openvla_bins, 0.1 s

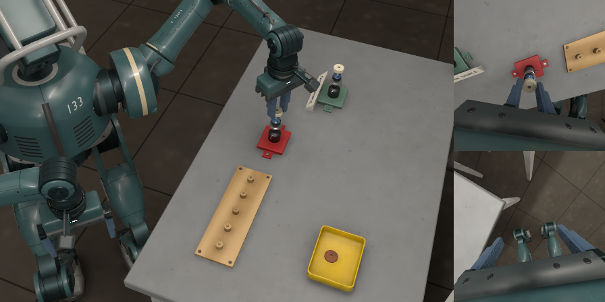R -296 184 1102, -1 65 76, -92 29 -25, 110. L 124 -102 1314, -1 64 76, -81 44 -38, 27. Base. Camera 1046, 0 -65 -76

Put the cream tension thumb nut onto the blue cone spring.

128 128 128 128 128 128 255 128 128 128 128 128 128 1 128 128 128
